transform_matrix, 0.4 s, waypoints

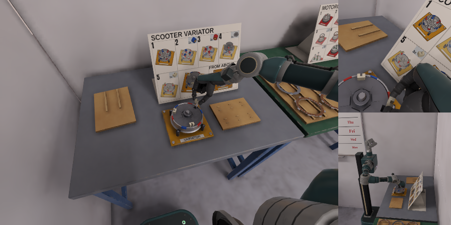R 488 -235 110, -15 31 -94, 88 47 2, 6, tips 15 31 124, 16 60 126, 7 44 67, -10 42 60, -21 40 54. Base. Camera 124 -25 554, 59 -15 -79, -25 -97 0
matrix: -0.447 0.883 -0.147 0.488 0.827 0.470 0.308 -0.235 0.341 0.016 -0.940 0.110; gripper: 0.006; thumb: 0.015 0.031 0.124; index: 0.016 0.060 0.126; middle: 0.007 0.044 0.067; ring: -0.010 0.042 0.060; little: -0.021 0.040 0.054
base: 0.000 0.000 0.000

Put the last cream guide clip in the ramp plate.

matrix: -0.467 0.870 -0.158 0.487 0.818 0.493 0.297 -0.239 0.336 0.009 -0.942 0.100; gripper: 0.000; thumb: 0.015 0.033 0.123; index: 0.016 0.057 0.125; middle: 0.007 0.044 0.069; ring: -0.010 0.041 0.062; little: -0.021 0.039 0.056
base: 0.000 0.000 0.001
